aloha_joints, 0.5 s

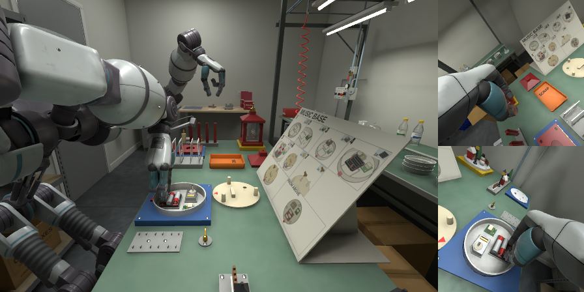R joints 155 30 -109 128 -79 110 -10, 552 -106 39, 1 -1 -100, 20 -98 2, 7, tips 22 38 153, 24 77 155, 8 54 92. L joints 145 72 -64 117 89 -100 44, 603 356 298, 1 0 -100, -100 0 -1, 9, tips 21 -37 153, 24 -79 155, 8 -54 93. Torso joints 281. Camera 792 -577 346, -16 94 -31, 98 17 1
[2.525, 1.250, -1.114, 2.050, 1.548, -1.744, 0.776, 0.08, 0.021, -0.037, 0.153, 0.024, -0.079, 0.155, 0.008, -0.054, 0.093, 2.703, 0.520, -1.896, 2.233, -1.372, 1.918, -0.176, 0.06, 0.022, 0.038, 0.153, 0.024, 0.077, 0.155, 0.008, 0.054, 0.092, 0.281]

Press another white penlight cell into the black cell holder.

[2.525, 1.249, -1.114, 2.050, 1.548, -1.745, 0.777, 0.07, 0.021, -0.037, 0.153, 0.023, -0.079, 0.155, 0.008, -0.054, 0.093, 2.712, 0.509, -1.905, 2.193, -1.379, 1.930, -0.217, 0.00, 0.021, 0.039, 0.153, 0.024, 0.075, 0.155, 0.008, 0.054, 0.093, 0.280]
